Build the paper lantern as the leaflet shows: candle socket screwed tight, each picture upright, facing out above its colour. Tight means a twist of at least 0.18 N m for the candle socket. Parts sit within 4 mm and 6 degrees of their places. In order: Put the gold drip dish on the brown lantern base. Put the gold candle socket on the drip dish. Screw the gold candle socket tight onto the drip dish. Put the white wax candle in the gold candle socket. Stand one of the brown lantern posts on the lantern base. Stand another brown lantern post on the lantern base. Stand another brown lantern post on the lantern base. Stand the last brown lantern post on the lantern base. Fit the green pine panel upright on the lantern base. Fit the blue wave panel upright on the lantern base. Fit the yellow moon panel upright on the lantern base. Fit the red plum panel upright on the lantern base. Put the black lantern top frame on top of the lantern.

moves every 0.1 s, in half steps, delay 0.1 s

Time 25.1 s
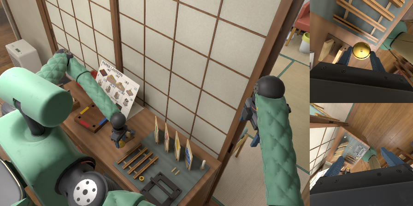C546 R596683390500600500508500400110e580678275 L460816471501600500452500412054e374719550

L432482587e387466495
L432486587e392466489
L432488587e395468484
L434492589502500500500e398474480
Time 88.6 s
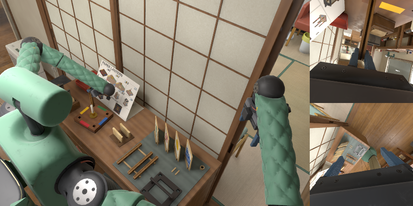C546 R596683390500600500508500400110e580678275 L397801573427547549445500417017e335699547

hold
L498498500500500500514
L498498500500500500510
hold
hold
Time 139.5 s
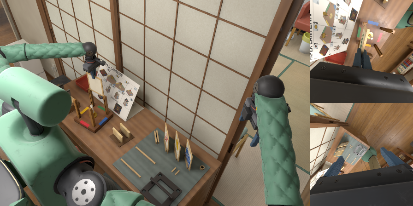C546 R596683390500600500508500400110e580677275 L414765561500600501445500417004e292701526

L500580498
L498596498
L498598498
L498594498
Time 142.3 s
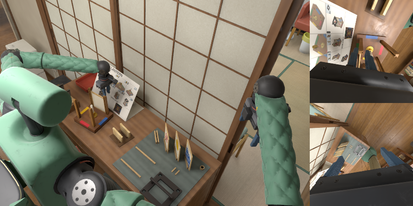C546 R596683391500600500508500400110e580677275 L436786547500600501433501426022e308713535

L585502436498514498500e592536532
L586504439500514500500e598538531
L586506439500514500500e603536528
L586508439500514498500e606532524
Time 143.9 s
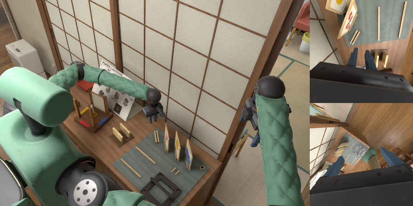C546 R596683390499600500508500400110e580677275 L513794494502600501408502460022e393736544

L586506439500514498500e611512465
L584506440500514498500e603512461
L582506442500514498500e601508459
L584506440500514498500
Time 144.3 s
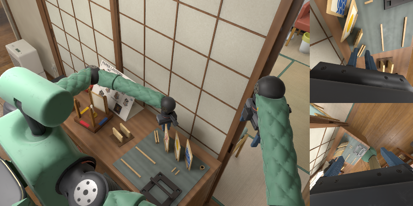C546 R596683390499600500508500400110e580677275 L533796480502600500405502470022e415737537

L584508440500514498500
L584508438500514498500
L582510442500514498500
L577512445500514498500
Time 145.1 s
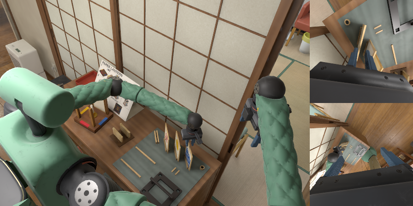C546 R596683390499600500508500400110e580677275 L566802458502600500401502488022e450740516

L500506498
hold
hold
hold
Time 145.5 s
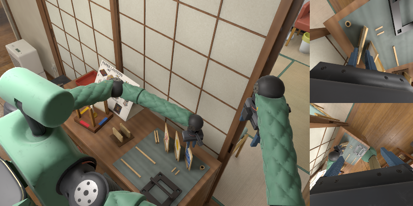C546 R596683390500600500508500400110e580677275 L567804457503600500401503489022e452741514

hold
hold
L496496501
L493496503
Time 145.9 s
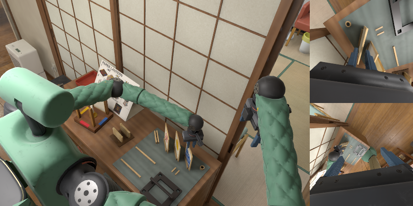C546 R596683390499600500508500400110e580677275 L567804457503600500401503489022e452741514

hold
hold
hold
L498506498e512502490
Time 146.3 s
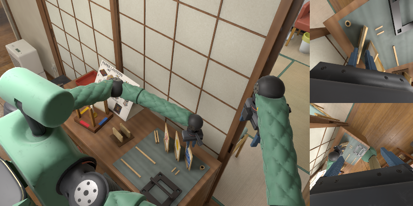C546 R596683390500600500508500400110e580677275 L566804457503600500401503489022e451741515

L498518498e512506488
L498530500
L498538500
L498532500
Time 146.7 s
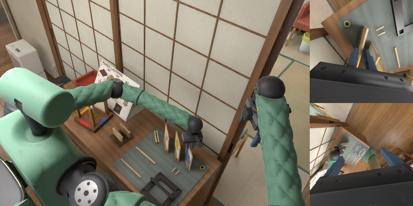C546 R596683390499600500508500400110e580677275 L566809457503600500401503489022e451742514

L496520499
L496508499
hold
hold
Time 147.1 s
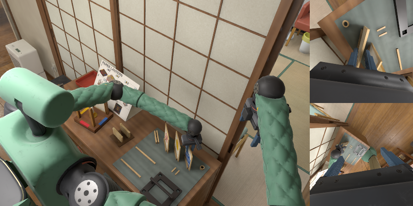C546 R596683390500600500508500400110e580677275 L566813457503600500401503489022e451745513

L498496500500500500478
hold
L498496500
hold
hold
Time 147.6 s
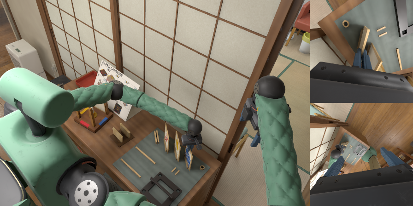C546 R596683390499600500508500400110e580677275 L567813457503600500401503489004e451745513

hold
L496488499
L496472499
L495448505500496500500
L493422517500488500500
L491404531500478500500
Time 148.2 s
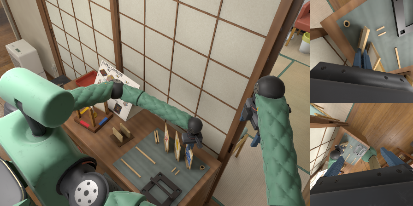C546 R596683390499600500508500400110e580677275 L566808458503600500401503488004e451743514

L489396543498468500500e499456520
L489396547498464500500
L486398548500464502500
L480404550500462502500
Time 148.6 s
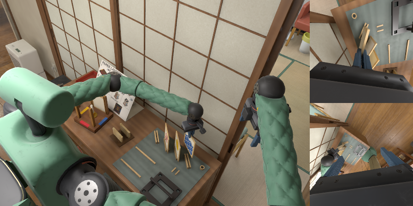C546 R596683390500600500508500400110e580677275 L565787466503600500406503467004e448734520

L472412550500462500500
L458426552500462500500
L445436552500462500500e463476531
L435450555498462502500
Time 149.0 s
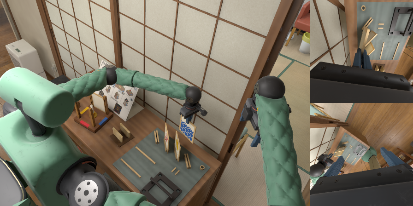C546 R596683390499600500508500400110e580677275 L559768477503600501419503441004e442727527

L427462555498462502500
L417474554500462500500
L409482553500462500500
L403490554500462502500
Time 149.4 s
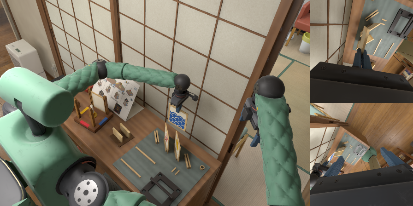C546 R596683390500600500508500400110e580677275 L544760489503600501440502420004e426725536

L401492553500464502500e415506529
L399496551500464500500e409502528
L397496553498462500500
L399496553498462502500
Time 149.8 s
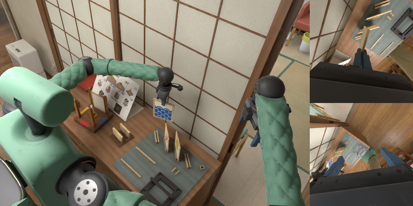C546 R596683390499600500508500400110e580677275 L523759501502600502465502407004e405726544

L398494555500464502500
L399496551500464502500
L399496551498464500500
L399494553500464500500e400492505
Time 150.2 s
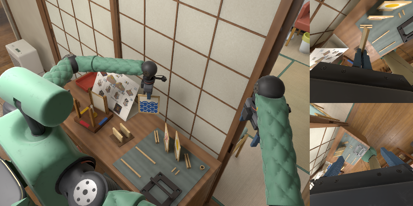C546 R596683390500600500508500400110e580677275 L501758512501600501492501400004e381726548

L398494555500462502500e398484502
L401496551498464502500
L401496551498464500500
L399496553500462500500
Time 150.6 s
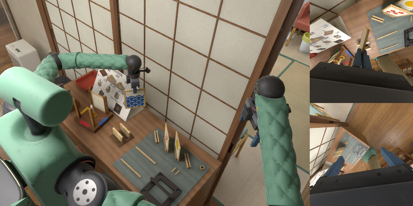C546 R596683390500600500508500400110e580677275 L480758524501600501520501402004e356723548

L399496551500464502500
L397494551500464500500
L395496549500462500500
L395496538500462500500
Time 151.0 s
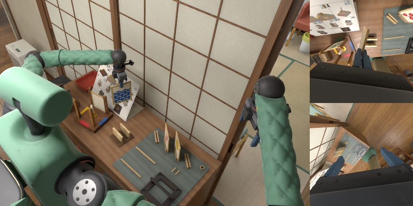C546 R596683390499600500508500400110e580677275 L458757536501600501547500412004e332719544

L396496528500462500500
L397496514498462502500
L400496493498464502500
L412498478500468500500
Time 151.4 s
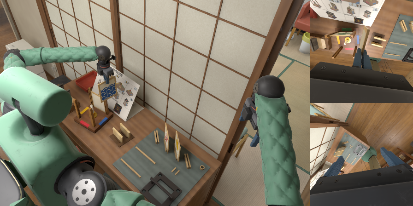C546 R596683390500600500508500400110e580677275 L435757542500600500570500429004e309712535

L429498473500476500500
L451504478500484500500
L476512488500492500500
L492512497
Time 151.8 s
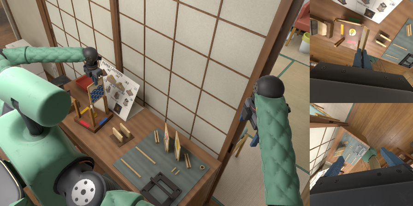C546 R596682390500600500508500400110e580677275 L419757538500600501582500443004e293705527

L498506500
hold
hold
hold
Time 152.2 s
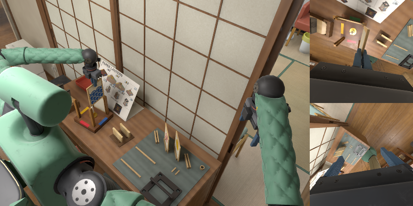C546 R596683391499600500508500400110e580677275 L419759537500600500583500444004e292705526

hold
hold
L501498496
hold
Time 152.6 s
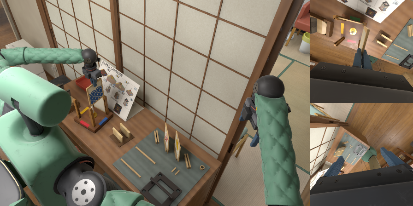C546 R596683390500600500508500400110e580677275 L419759537500600500583500444004e292705526

hold
hold
hold
L496500499
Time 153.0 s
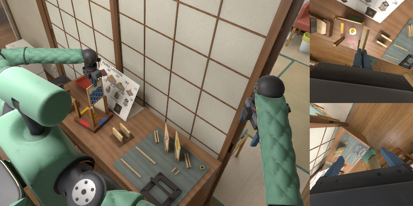C546 R596683391500600500508500400110e580677275 L419759537500600500583500444004e292705526

L498504500
L498508500500500502500
L498510500
L498510500
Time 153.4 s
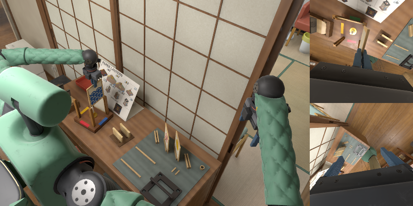C546 R596683390500600500508500400110e580677275 L419761537499600500583501444004e293705527

L498506498
L498502498
hold
hold
hold
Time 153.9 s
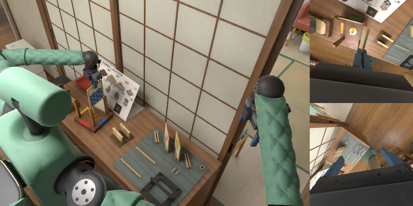C546 R596683390500600500508500400110e580677275 L419763537499600500583501444004e293706527

L498512500
L498532500
L498560498e511510508
L498580498500500498500e513518506
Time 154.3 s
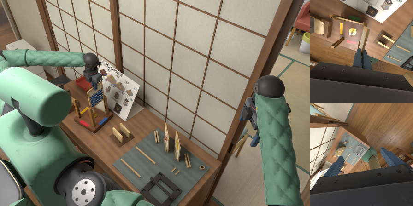C546 R596683390500600500508500400110e580677275 L419768537499600500583501444004e293707527

L500592500e513528506
L498600498
L498598498
L496590497
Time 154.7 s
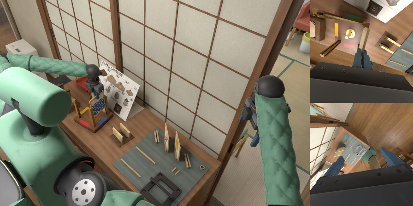C546 R596683390500600500508500400110e580677275 L419789537500600500583500444004e294711527

L498572498
L498558498
L498536498
L498520500
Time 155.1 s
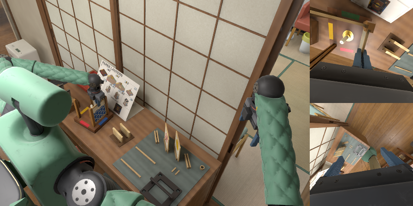C546 R596683391500600500508500400110e580677275 L419805537500600500583500444004e297716528

L498508500
hold
hold
L498500498500500500515
hold
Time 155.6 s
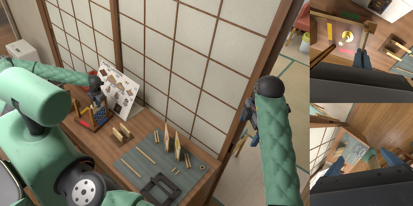C546 R596683390500600500508500400110e580677275 L419806537500600500583500444004e297717528

hold
hold
L498488498
L498474498
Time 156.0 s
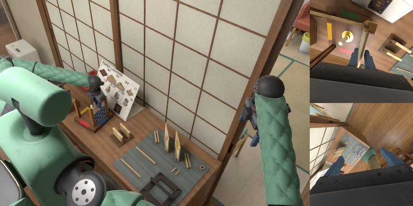C546 R596683391500600500508500400110e580677275 L419807537500600500583500444019e297717528

L509462493500498500503
L524454486500494500500
L550458475500492498500
L577474461500488498500e572540533
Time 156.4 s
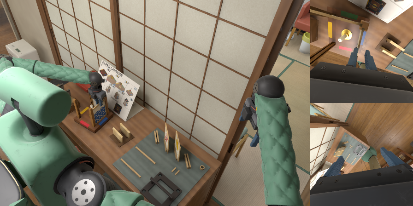C546 R596683390500600500508500400110e580677275 L423799535500600500585500447022e298717529

L592488454500486500500e593550541
L599494451500486500500
L599500451500484500500
L597500450500484498500
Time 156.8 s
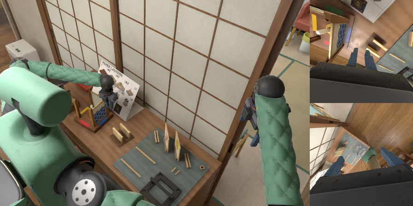C546 R596683391499600500508500400110e580677275 L443797525500600500590500456022e315726536

L597502448500486498500
L595502450500486498500
L595502450498484498500e618548512
L595504450500484500500e618540510
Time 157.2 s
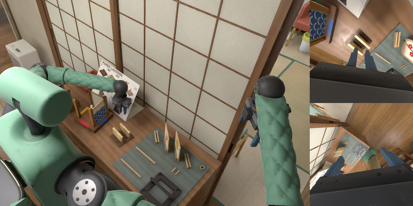C546 R596683390500600500508500400110e580677275 L465798515501600500594499467022e338739540

L596504452500486498500
L594504452500486498500
L595504450500484498500
L595502450500484498500
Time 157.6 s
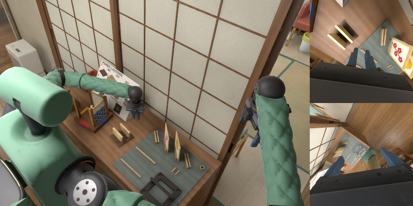C546 R596683390499600500508500400110e580677275 L487799504501600500598499478022e362747541

L597502450500486498500e618530482
L596502452500486498500e617524478
L596502452500486498500e613524473
L594502452500484498500e610522468
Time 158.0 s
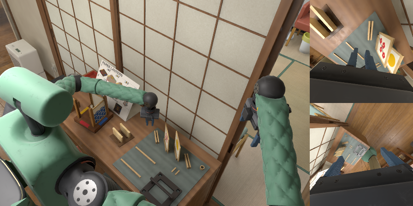C546 R596683390499600500508500400110e580677275 L509800493502600500599498489022e386754537

L594502452500484498500e609520462
L594502452500486498500e608518458
L595502450500486498500e608514454
L594502452500486498500e605510451
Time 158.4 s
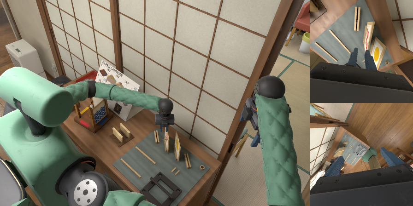C546 R596683390499600500508500400110e580677275 L531801482502600500600498501022e409758530

L583500458500486498500e592506454
L566498466500490498500e575504461
L544500478500494498500e553504470
L520506489500496498500e529504480
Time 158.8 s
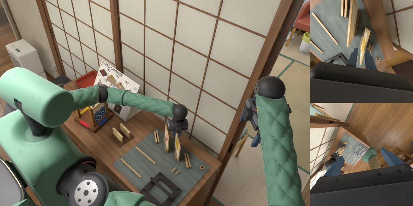C546 R596683390499600500508500400110e580677275 L548802474502600500599498510022e428760521

L505506495
hold
L498498500
hold
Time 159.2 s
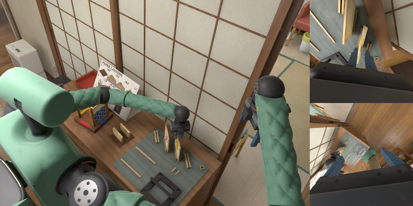C546 R596683390500600500508500400110e580677275 L550803473503600501599497511022e431760519

hold
hold
hold
L493496503
